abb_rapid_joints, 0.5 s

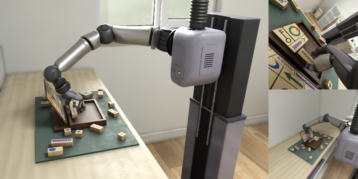R joints 98 35 48 64 -52 -88 -157, 485 -240 51, 10 -1 -99, -99 11 -10, 22, tips 12 22 104, 20 56 105, 6 56 105, -8 35 49. Torso joints 739. Base. Camera 702 812 580, -41 -84 -37, -90 43 3
MoveAbsJ [97.5,34.9,47.9,64.4,-51.8,-87.9,-157.1], vmax, fine, tool0;
g_MoveTo 21.5;
Set_thumb [12.4,21.7,104.5];
Set_index [19.7,55.7,105.1];
Set_middle [5.7,55.8,105.2];
Set_ring [-8.1,35.2,49.1];
Set_torso [738.6];
Set_base [0.0,0.0,0.0];

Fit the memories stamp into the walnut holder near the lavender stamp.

MoveAbsJ [96.6,34.5,47.8,62.6,-51.8,-88.0,-158.2], vmax, fine, tool0;
g_MoveTo 6.9;
Set_thumb [13.4,28.3,102.9];
Set_index [19.1,52.6,104.2];
Set_middle [5.6,52.1,104.1];
Set_ring [-8.1,34.5,49.8];
Set_base [-0.3,-0.1,0.0];
